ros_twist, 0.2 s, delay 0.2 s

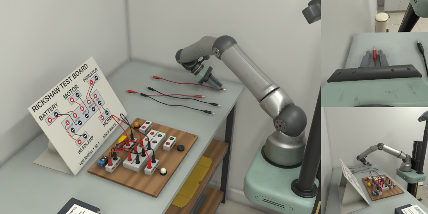R 434 -351 16, -80 -9 -59, -11 99 0, 24. Camera -100 1265 1048, 39 -73 -56, -89 -46 -2

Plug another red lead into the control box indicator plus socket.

twist: {linear: {x: -0.006, y: 0.029, z: 0.038}, angular: {x: 0.02, y: -0.14, z: 0.06}}
gripper: {position: 0.000}
